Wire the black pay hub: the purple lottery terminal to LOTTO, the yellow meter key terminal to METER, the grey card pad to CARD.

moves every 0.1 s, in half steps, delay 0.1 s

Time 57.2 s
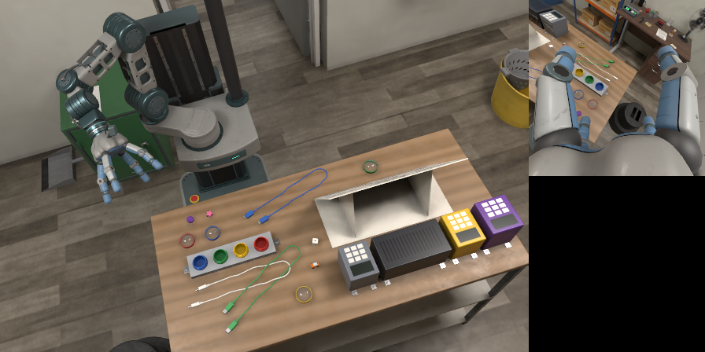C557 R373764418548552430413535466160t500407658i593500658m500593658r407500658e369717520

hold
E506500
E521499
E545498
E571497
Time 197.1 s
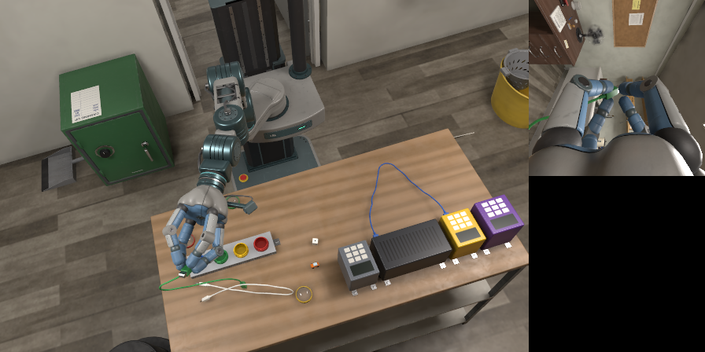C557 R438704333478503402431429513021t500479657i517500655m500518655r478500656e448720465

hold
hold
hold
hold
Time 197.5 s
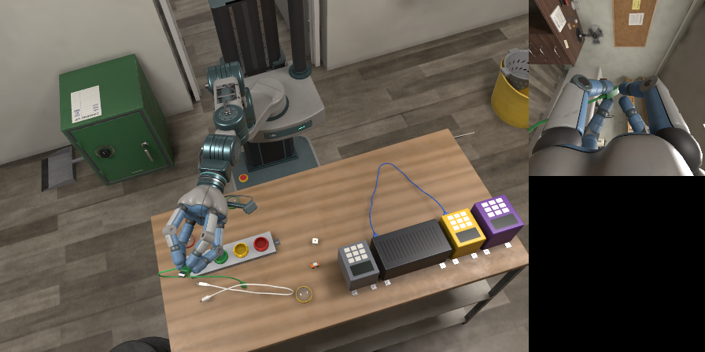C557 R438704333478503402431429513021t500479657i517500655m500518655r478500656e448720465

hold
hold
hold
hold
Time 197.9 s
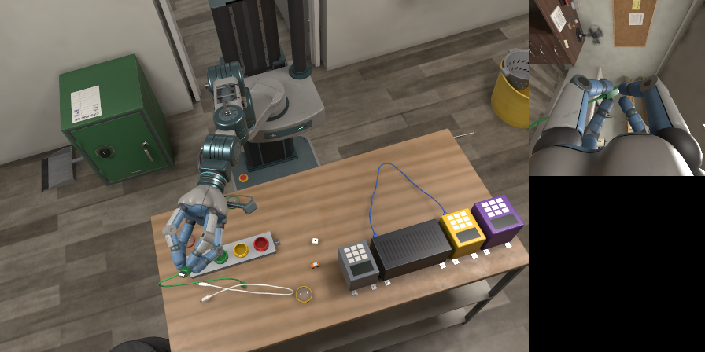C557 R438704333478503402431429513021t500479657i517500655m500518655r478500656e448720465

hold
hold
R501520496503500499500
R503542493505500498500
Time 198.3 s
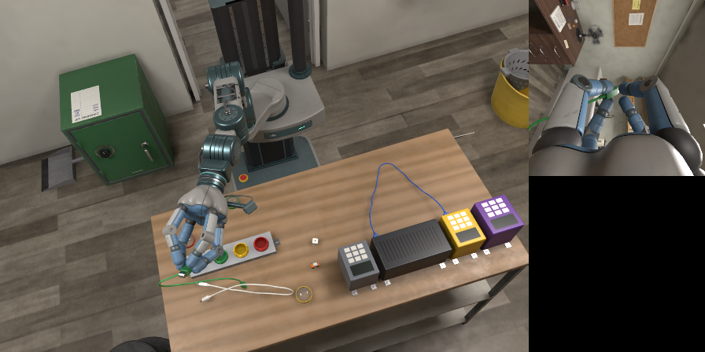C557 R438704333478503402431429513021t500479657i517500655m500518655r478500656e448720465

R504556491507500498500
R504558491509500499500
R504558491510500497500
R502554490510500497500e495510490
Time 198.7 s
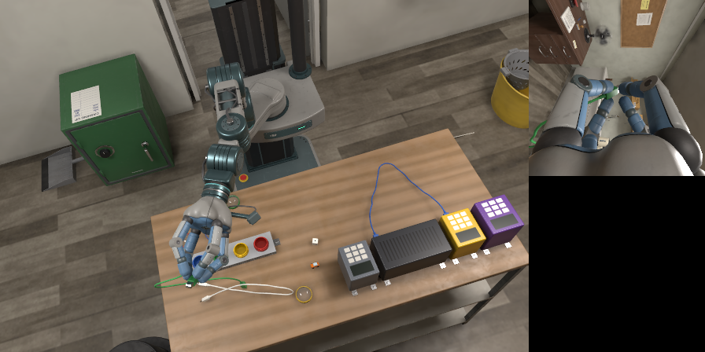C557 R439716331479509403430429509021t500479657i517500655m500518655r478500656e447720465

R501546492507500498500
R500536494504500500500
R501520496503500499500
hold
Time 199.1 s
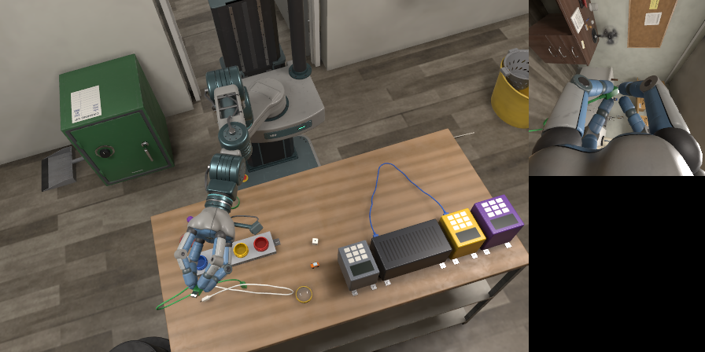C557 R439725329479513403429430506021t500479657i517500655m500518655r478500656e447722463

hold
hold
hold
hold
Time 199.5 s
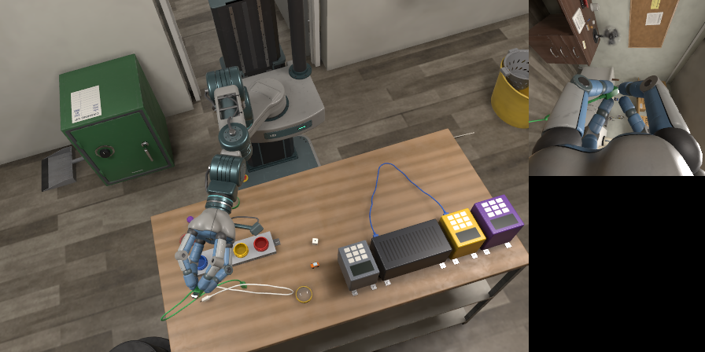C557 R439725329479514403429430506021t500479657i517500655m500518655r478500656e447722463

hold
hold
hold
hold
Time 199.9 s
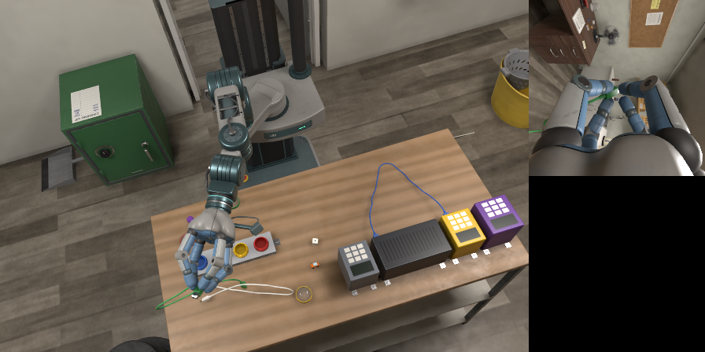C557 R439725329479514403429430506021t500479657i517500655m500518655r478500656e447722463

hold
R501496503
R500474511497500501500
R498446521495500502500
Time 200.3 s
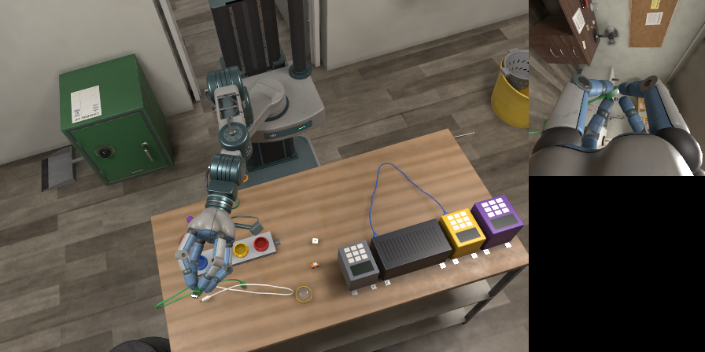C557 R439725329479514403429430506021t500479657i517500655m500518655r478500656e447722463

R497420531493500502500
R494408536493500502500
R495402539490500503500
R495402539489500502500
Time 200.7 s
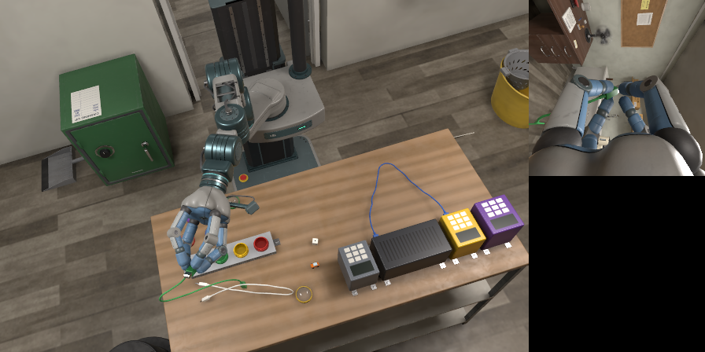C557 R438708336479509403430429509021t500479657i517500655m500518655r478500656e447719467

R496402537489500502500
R496402537489500502500
R498400533488500504500
R497398531489500502500
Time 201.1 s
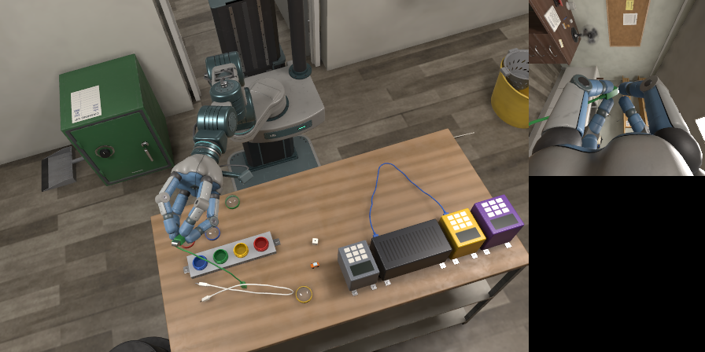C557 R437687344479500402431429515021t500479657i517500655m500518655r478500656e447717472

R498402527490500503500
R499408523490500503500
R502418518491500501500
R501440509
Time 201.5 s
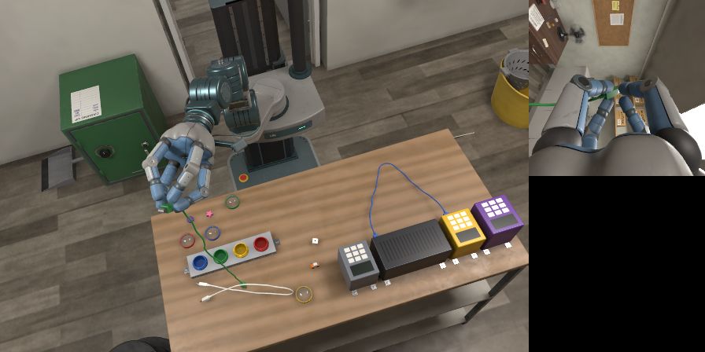C557 R437667349479493402432429519021t500479657i517500655m500518655r478500656e450717468

R501486496
R500532485500502500500
R497560480503502499500i499500500m500499500r505501499
R499574474506500500500t500503499i497500499m500498499r506501498e473496526
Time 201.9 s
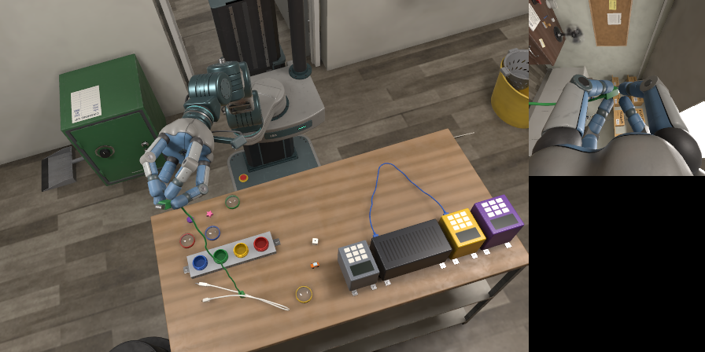C557 R437667348478493403432430520021t500479657i517500655m500518655r478500656e452719464

R502582468509498499500t500504499i496500499m500497499r507501498
R497582469510500497500t500502499i501500500m500501500r503501498
R502580468510500497500r503501499
R505580465509500499500r503501499
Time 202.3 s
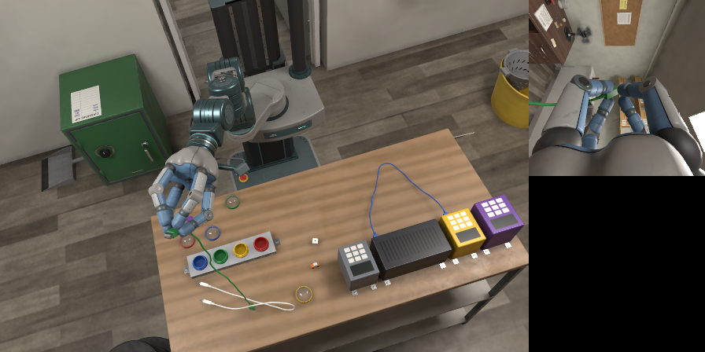C557 R437683342478499402431429516019t500479657i515500655m500517655r479500657e448718467

R500580466509500499500r503501499
R500578466509500499500
R505576465507498498500r504501498
R505574465507498498500
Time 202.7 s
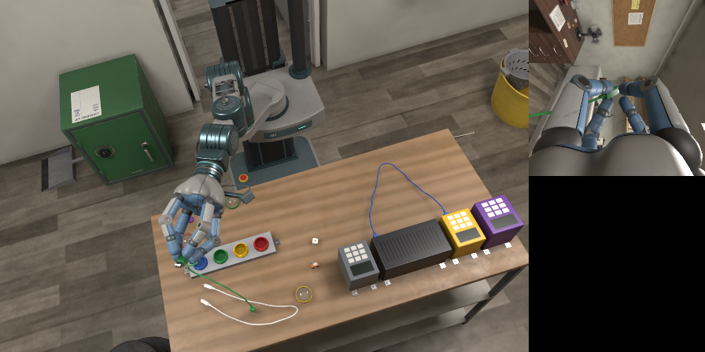C557 R438700335478505402431429512021t500479657i517500655m500518655r478500657e447720466

R500562472505500498500
R500548478505500498500
R501526487
R500510496
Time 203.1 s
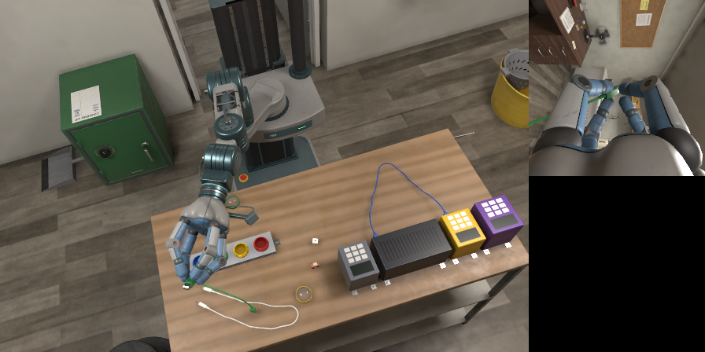C557 R438712329479509403430430509021t500479657i517500655m500518655r479500657e447722462

hold
hold
hold
hold
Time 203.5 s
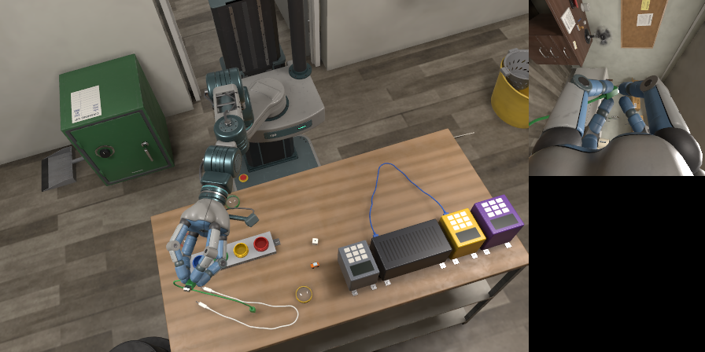C557 R438713329479509403429430509021t500479657i517500655m500518655r479500657e447722462

hold
hold
hold
hold
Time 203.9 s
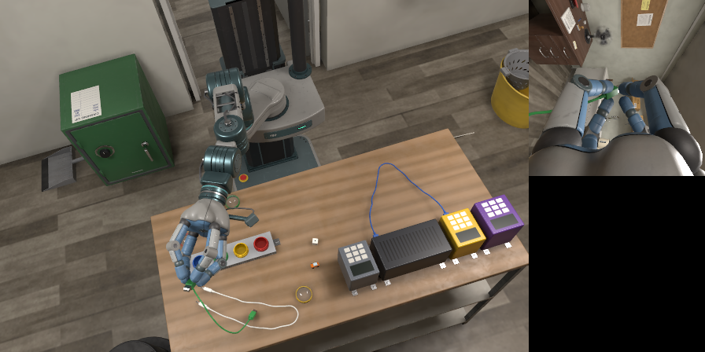C557 R438713329479509403430430509021t500479657i517500655m500518655r479500657e447722462

hold
hold
hold
hold
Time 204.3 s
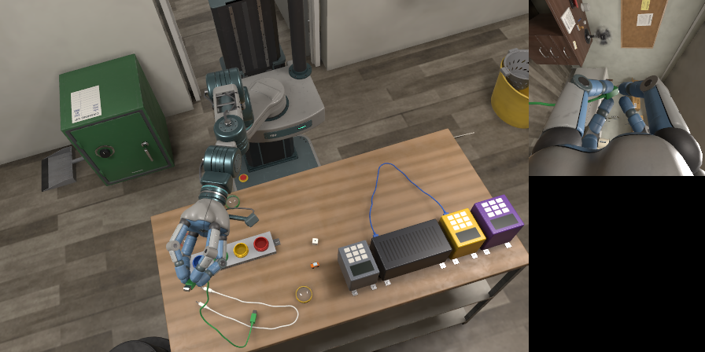C557 R438713329479509403430430509021t500479657i517500655m500518655r479500657e447722462

hold
hold
hold
hold
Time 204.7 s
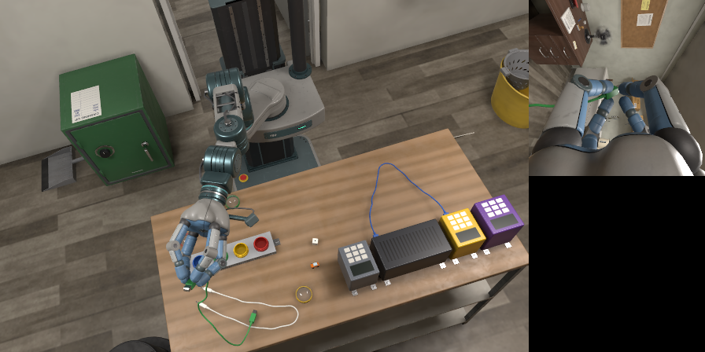C557 R438713329479509403430430509021t500479657i517500655m500518655r479500657e447722462

hold
hold
hold
hold
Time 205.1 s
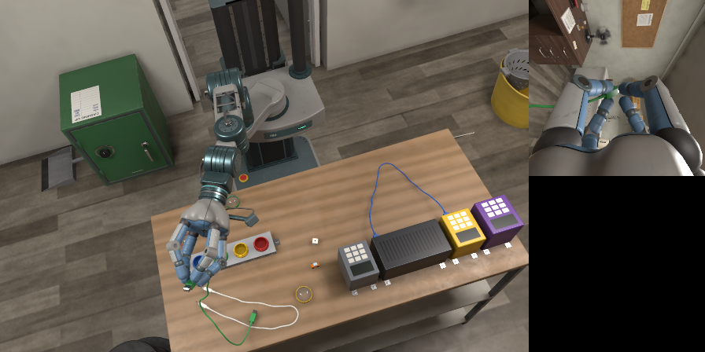C557 R438713329479509403430430509021t500479657i517500655m500518655r479500657e447722462

hold
hold
hold
hold
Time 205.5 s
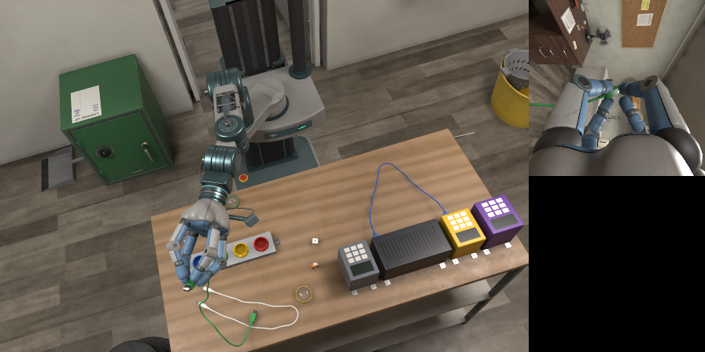C557 R438713329479509403430430509021t500479657i517500655m500518655r479500657e447722462

hold
hold
hold
R503470510497500501500
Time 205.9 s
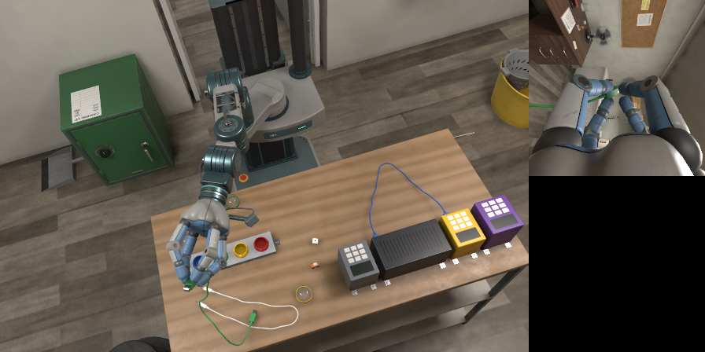C557 R438713329479509403430430509021t500479657i517500655m500518655r479500657e447722462

R507438520495500502500
R510410530493498502500
R512400530491498501500
R509394531490498503500
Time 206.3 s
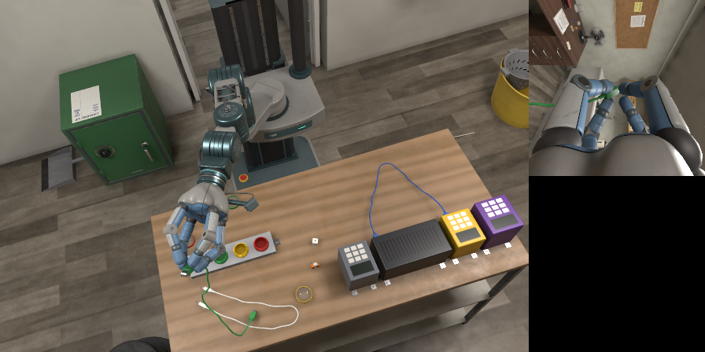C557 R439699333480505402430429511021t500479657i517500655m500518655r479500657e448721463

R512394535490498503500
R512394535490498503500
R513400533491498501500
R519438533494494500500
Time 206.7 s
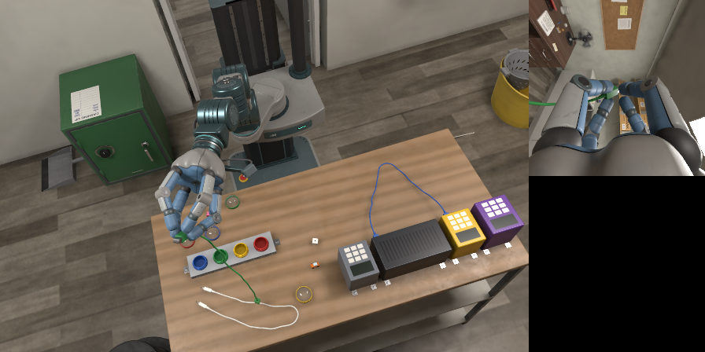C557 R442677340481498402431429514021t500479657i517500655m500518655r479500657e451720463

R526476538496492500500i499500500m500499500e488488536
R526494544498490499500i498500500m500498500r505500498
R528500543500490500500t500504499i497500499m500497499r507500497
R534502539500490500500i497500499m500497499
